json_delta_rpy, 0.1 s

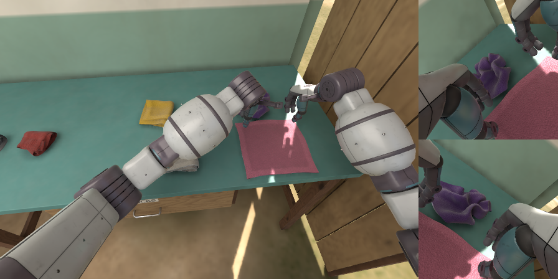R 740 -400 869, 0 0 -100, 100 5 0, 31, tips 22 32 153, 30 84 155, 6 84 154. L 735 -211 865, 0 0 -100, -96 29 0, 32, tips 21 -32 153, 29 -84 154, 6 -85 154. Base. Head -6 52. Camera 183 -7 1451, 62 -6 -78, -10 -99 0

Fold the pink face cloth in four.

{"right": {"position": {"x": -0.8, "y": 0.2, "z": -3.9}}, "left": {"position": {"x": 1.1, "y": -0.2, "z": -4.0}}}
